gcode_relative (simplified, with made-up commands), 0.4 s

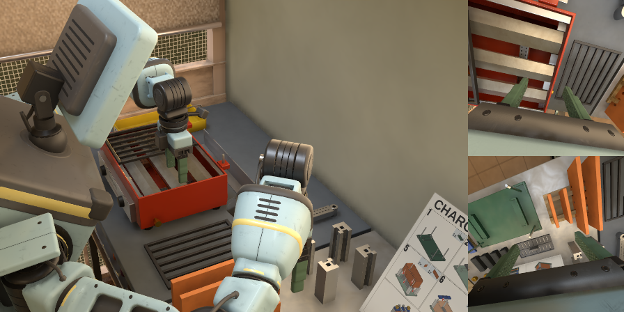R 477 -319 242, 0 0 -100, 0 100 0, 110. L 427 171 152, 0 -1 -100, 9 -100 1, 70. Base. Camera 107 -1007 943, 32 79 -53, 93 -37 0

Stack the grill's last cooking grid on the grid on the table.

T2 G91 G1 X-4.2 Y92.8 Z4.0 A0.4 B0.1 C0.0 S69.5
